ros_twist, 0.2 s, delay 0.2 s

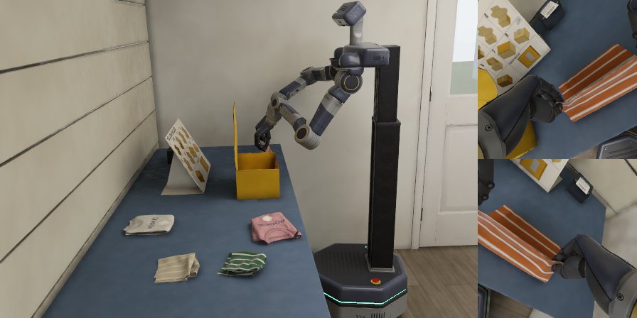R 492 -194 92, -15 1 -99, 98 16 -15, 0, tips 13 41 125, 21 51 126, 3 51 126, -13 47 122, -28 49 109. L 475 7 102, -16 -1 -99, -98 -7 16, 0, tips 15 -45 122, 22 -56 125, 4 -57 124, -12 -53 122, -27 -56 109. Base. Camera 260 2282 728, 15 -95 -29, -99 -14 -4

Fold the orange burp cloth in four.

right_twist: {linear: {x: 0.054, y: 0.002, z: -0.039}, angular: {x: -0.07, y: 0.26, z: -0.02}}
right_gripper: {position: 0.000}
right_thumb: {thumb_x: 0.000, thumb_y: 0.000, thumb_z: 0.000}
right_index: {index_x: 0.000, index_y: 0.000, index_z: 0.000}
right_middle: {middle_x: 0.000, middle_y: 0.000, middle_z: 0.000}
right_ring: {ring_x: 0.000, ring_y: 0.000, ring_z: 0.000}
right_little: {little_x: 0.000, little_y: 0.000, little_z: 0.000}
left_twist: {linear: {x: 0.062, y: 0.002, z: -0.045}, angular: {x: -0.02, y: 0.26, z: 0.01}}
left_gripper: {position: 0.000}
left_thumb: {thumb_x: 0.000, thumb_y: 0.000, thumb_z: 0.000}
left_index: {index_x: 0.000, index_y: 0.000, index_z: 0.000}
left_middle: {middle_x: 0.000, middle_y: 0.000, middle_z: 0.000}
left_ring: {ring_x: 0.000, ring_y: 0.000, ring_z: 0.000}
left_little: {little_x: 0.000, little_y: 0.000, little_z: 0.000}
cmd_vel: {linear: {x: 0.000, y: 0.000}, angular: {z: 0.00}}
